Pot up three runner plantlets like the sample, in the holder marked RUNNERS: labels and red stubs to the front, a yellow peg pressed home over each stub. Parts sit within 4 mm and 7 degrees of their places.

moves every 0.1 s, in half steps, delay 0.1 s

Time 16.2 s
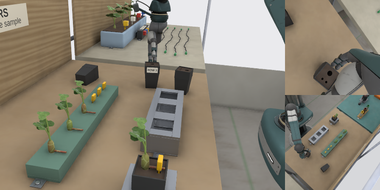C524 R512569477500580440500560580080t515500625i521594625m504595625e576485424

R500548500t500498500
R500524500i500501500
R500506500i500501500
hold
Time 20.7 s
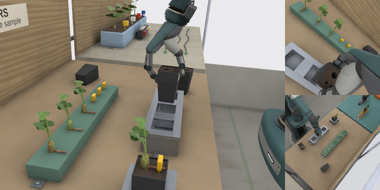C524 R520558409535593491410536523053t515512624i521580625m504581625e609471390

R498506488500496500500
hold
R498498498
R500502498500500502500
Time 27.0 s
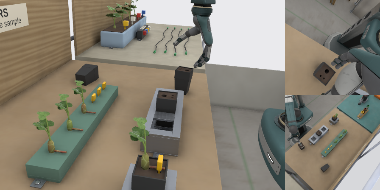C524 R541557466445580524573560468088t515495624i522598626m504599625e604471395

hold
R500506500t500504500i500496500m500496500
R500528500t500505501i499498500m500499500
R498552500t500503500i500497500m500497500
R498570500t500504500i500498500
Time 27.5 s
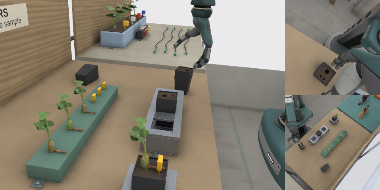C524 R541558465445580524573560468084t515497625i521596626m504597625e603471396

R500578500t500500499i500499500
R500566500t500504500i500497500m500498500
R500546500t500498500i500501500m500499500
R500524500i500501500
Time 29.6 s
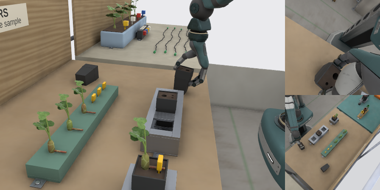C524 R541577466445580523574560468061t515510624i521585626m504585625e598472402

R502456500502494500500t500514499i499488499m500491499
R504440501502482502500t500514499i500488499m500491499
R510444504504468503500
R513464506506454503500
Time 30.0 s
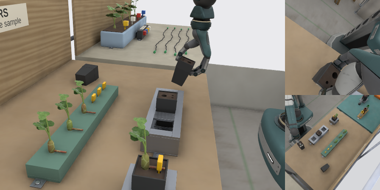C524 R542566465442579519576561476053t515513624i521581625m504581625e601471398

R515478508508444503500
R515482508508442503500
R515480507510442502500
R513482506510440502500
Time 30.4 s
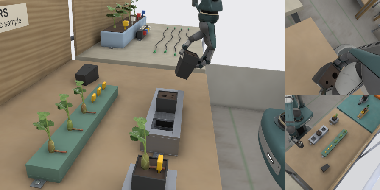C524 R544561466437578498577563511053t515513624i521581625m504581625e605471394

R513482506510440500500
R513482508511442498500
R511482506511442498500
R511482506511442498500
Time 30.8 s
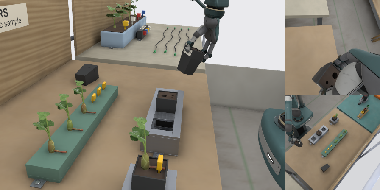C524 R547557467443579477564560548053t515513624i521581625m504581625e607471392

R511480506511442496500
R509480506513442496500
R508482503513442494500
R508482503511442494500
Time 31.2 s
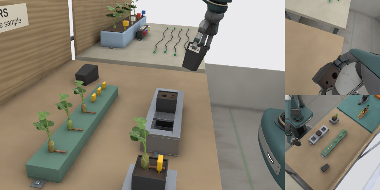C524 R550553467459583463538553576053t515513624i521581625m504581625e608471390

R508482503511442492500
R508482501513442492500
R508482501513442492500
R508482501513442492500
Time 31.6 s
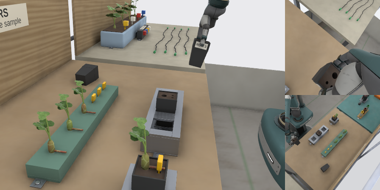C524 R553549468482589458504544590053t515513624i521581625m504581625e609471389

R506484501514444490500
R506484499514444490500
R506484499512446490500
R506486499512450490500
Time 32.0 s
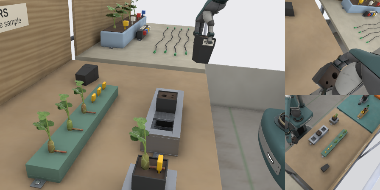C524 R556546468506593465468535588053t515513624i521581625m504581625e610471388

R504490499509464493500
R500494498505482497500
hold
hold
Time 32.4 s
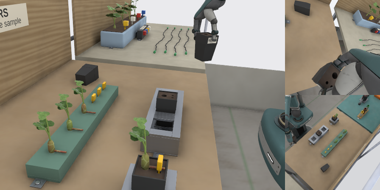C524 R557544468517595472451532581053t515513624i521581625m504581625e610471386

hold
B500500502
B501500508
B502500517
B502500526
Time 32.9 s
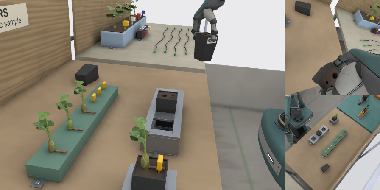C524 R556544468517595472450533581053t515513624i521581625m504581625e610471386

B503500534
B503500543
B504500550
R500500498 B505500557
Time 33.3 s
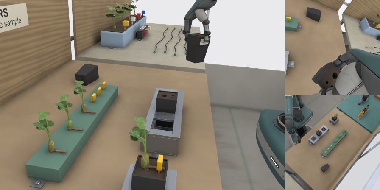C524 R547544461520595474443533575053t515513624i521581625m504581625e609471385

B505500563
R498500500 B505500567
B506501573
B506501577
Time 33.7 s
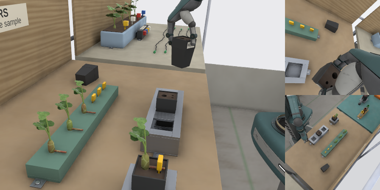C524 R534544447524595478431533565053t515513624i521581625m504581625e607471383

B506501579
R500498498 B506501580
B507501581
B507501582
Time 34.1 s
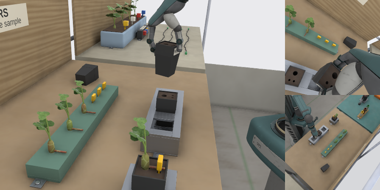C524 R517544422529595485417533544053t515513624i521581625m504581625e606471380

B506501580
B505501577
B505501574
R500500500 B505501571
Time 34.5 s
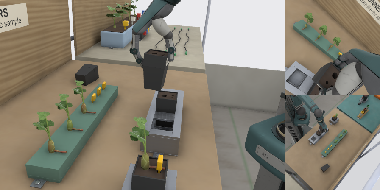C524 R509544396532595492408533523053t515513624i521581625m504581625e605471376

B505501565
B505501559
B504501551
B503501544
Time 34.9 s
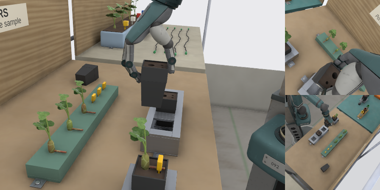C524 R507544373533595498406533504053t515513624i521581625m504581625e605471373

B502501537
R500500502 B501501529
B501501520
B501501511
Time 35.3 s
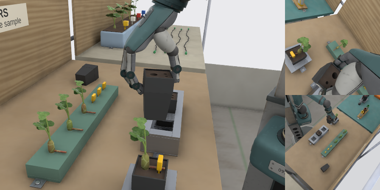C524 R508544361532595502406533494053t515513624i521581625m504581625e605471371

hold
R500498500
hold
hold
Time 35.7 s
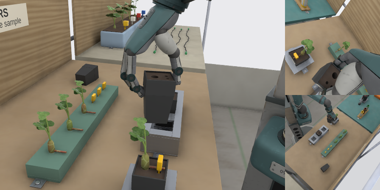C524 R508544359532595503406533492053t515513624i521581625m504581625e605471371

hold
R506502527500508500500 B500500500
R513504557500516498500
R518504586500522498500
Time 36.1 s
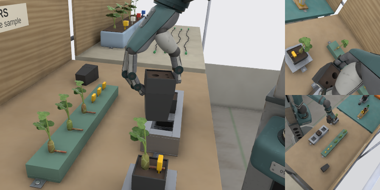C524 R509545363533595501406533496053t515513624i521581625m504581625e606471371

R522506605500528498500
R524508615501532496500
R526508618501532496500
R523506607500528498500
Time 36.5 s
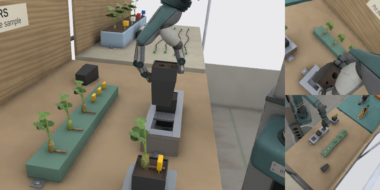C524 R513546381534594495407534513053t515513624i521581625m504581625e609471369

R520504588500522498500
R512502553500512498500
R504500523
R503500509
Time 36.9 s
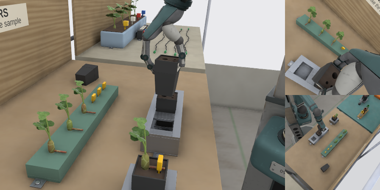C524 R516547397535593490411536529053t515513624i521581625m504581625e607471368

hold
hold
hold
Rt499515498 B500500505
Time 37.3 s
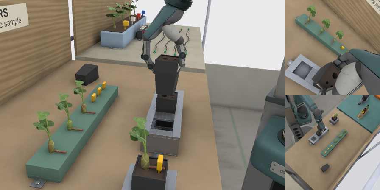C524 R517547398535593490411536529053t515513624i521581625m504581625e607471368

B500500517
B501500530
B501500533
B500500520
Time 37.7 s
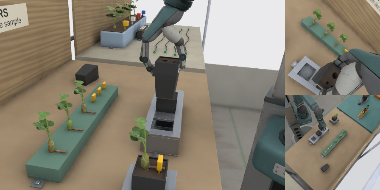C524 R516547392535593492410536523053t514513624i521581625m504581625e608471368

hold
hold
hold
R499524482500494500500t501515499
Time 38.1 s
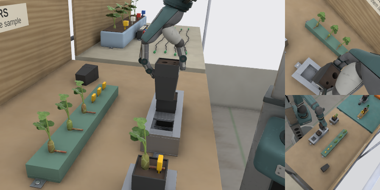C524 R516547390535593493409536521053t514513624i521581625m504581625e608471368

R495550467500490502500
R495562467500490502500
R498556473500494502500
R499534484500496502500
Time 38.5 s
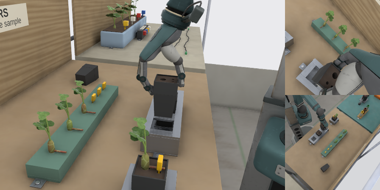C524 R515557385535594496408535516053t514513624i521581625m504581625e607471369

hold
R498500498
hold
Rt502515499
hold
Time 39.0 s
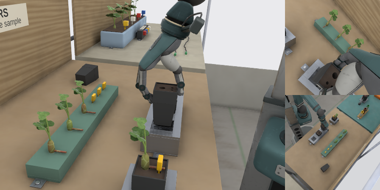C524 R515560383534594496407535514053t514513624i521581625m504581625e606471369

R500514500
R500538500500502500500
R500554500
R500554500500502500500
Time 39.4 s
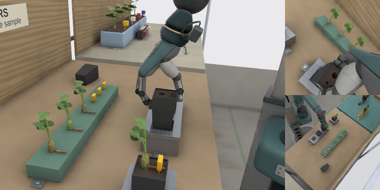C524 R515566383534594495407535515053t515513624i521581625m504581625e604471369

R502544500
R502530500
R500516500
R500506500
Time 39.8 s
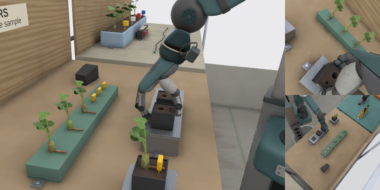C524 R515574383534594495407535516053t515513624i521581625m504581625e600471370

hold
hold
Rt500508500i500495500m500497500
R500500500t500501500i501500500m500499500
Rt500498500i500502500m500502500
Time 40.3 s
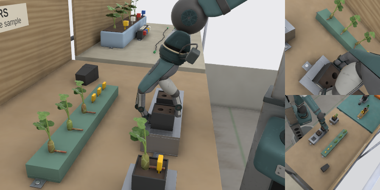C524 R515574383534594495407534516054t515512624i521580625m504581625e600471370

Rt500496500i500504500m500504500
Rt500494500i500508500m500508500
Rt500494500i500509500m500506500
Rt500497500i500509500m500506500
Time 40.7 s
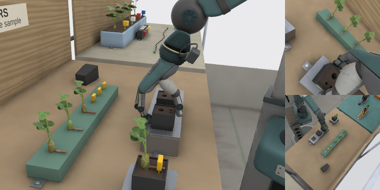C524 R515574383534594495407534516061t515507625i521582625m504584626e600471370

Rt500500499i500509500
R500502500t500496500i500514499m501509500
R500494502t500491500i500521498m501515499
R500482502i500521497m501515499
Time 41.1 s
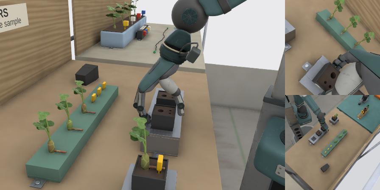C524 R515573383534594495407534516070t515504624i521587626m504590625e600471370

R500462502t500495500m500507499
R495446505500502500500i500497501m499498501
R471452528499510504500i500492502m499495501
R445466554499520508500i500492502
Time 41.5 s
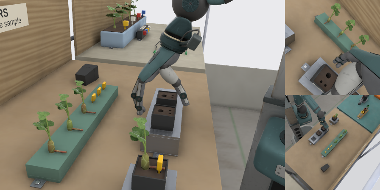C524 R514566384534594495407534516094t515495624i521606624m504602625e603471369

R426486571498526510500
R420500580500526512500
R418508584500526512500
R418508584500526514500
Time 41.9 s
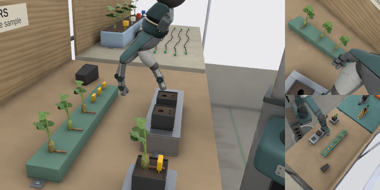C524 R500562397526596489409528532089t515495624i521599625m504599625e592471373

R417508586500524514500
R417508586500522514500
R416510584500520514500
R416510584500520514500
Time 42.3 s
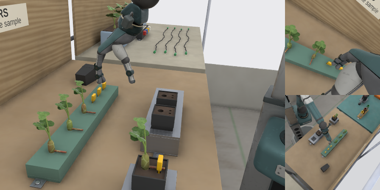C524 R481563414515598485415521548089t515495624i521599626m504598625e576475380

R418508584500520514500
R418508584501518516500
R416508582501518516500
R416508582500518514500
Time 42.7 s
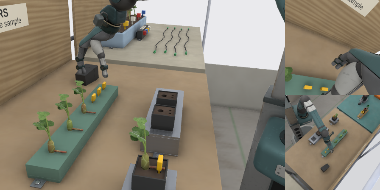C524 R462565432503598483421513560089t515495624i521599626m504598625e562483390

R416510582500516514500
R418510582501516516500
R418508580501516516500
R419508578500514514500
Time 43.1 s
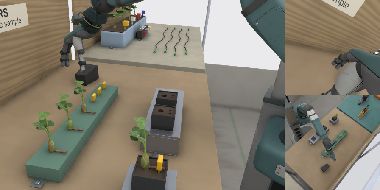C524 R446567447493598482427507568089t515495624i521599626m504598625e548497399

R428508569500512512500
R445508554500510512500
R469504529
R488500510501502504500
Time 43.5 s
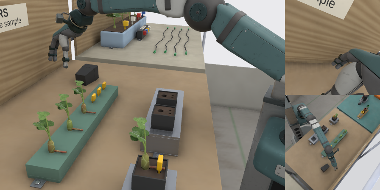C524 R428568464482597483434501575089t515495624i521599626m504598625e536517408

hold
hold
R502502502 B500500501
B496500503
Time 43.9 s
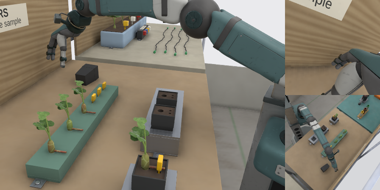C524 R427568465480597484435499576089t515495624i521599626m504598625e535520409

B489500506
B480500511
B472500517
B465499522
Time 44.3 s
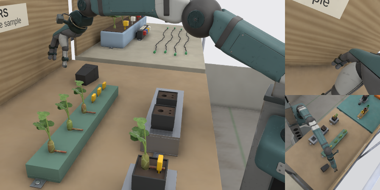C524 R428569467480597484434499575089t515495624i521599626m504598625e538520412

R500498498 B458499526
B451499527
B446498530
B441498533
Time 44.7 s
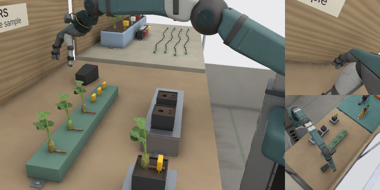C524 R432568469481597482429499570089t515495624i521599626m504598625e545519422

B436498534
B433498535
R500500500 B431497538
B429497538
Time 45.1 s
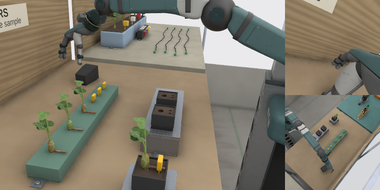C524 R438568474483597480422499563089t515495624i521599626m504598625e555519438

B428497537
B429497536
B431497536
B433497534
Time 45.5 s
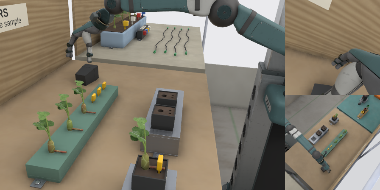C524 R445568479485597478415499553089t515495624i521599626m504598625e565519458

B436498533
B440498530
B446498528
B451498526
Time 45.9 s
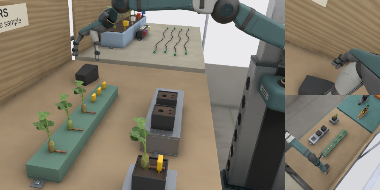C524 R449568486488597477410499544089t515495624i521599626m504598625e571519477

B457499522
B464499517
R500500502 B472499514
B480499511
